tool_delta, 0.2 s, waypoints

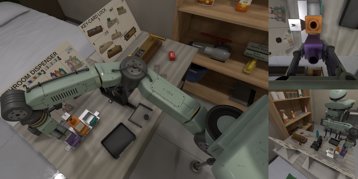R -365 586 191, 0 100 0, 84 0 -55, 45. Base. Camera 1509, -7 83 55, 100 9 0

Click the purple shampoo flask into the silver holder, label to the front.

R500500502500500500492 B500500500
